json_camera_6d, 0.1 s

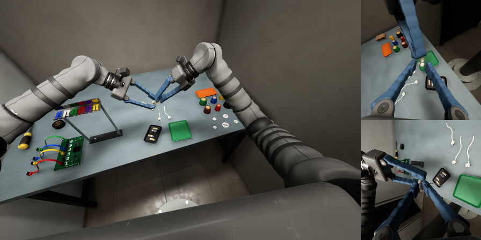R -91 -93 558, -74 50 46, 57 8 82, 9. L -124 -79 579, 76 37 53, -23 92 -31, 27. Camera 620, 0 -62 -78
{"right": {"position": [-0.091, -0.093, 0.558], "rotation": [-0.372, -0.862, 0.344, 0.567, 0.083, 0.820], "gripper": 0.009}, "left": {"position": [-0.124, -0.079, 0.579], "rotation": [0.603, -0.109, -0.790, -0.234, 0.923, -0.306], "gripper": 0.027}}

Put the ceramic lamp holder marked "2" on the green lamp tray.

{"right": {"position": [-0.091, -0.093, 0.557], "rotation": [-0.372, -0.862, 0.343, 0.566, 0.082, 0.820], "gripper": 0.000}, "left": {"position": [-0.125, -0.079, 0.579], "rotation": [0.603, -0.110, -0.790, -0.235, 0.922, -0.307], "gripper": 0.031}}
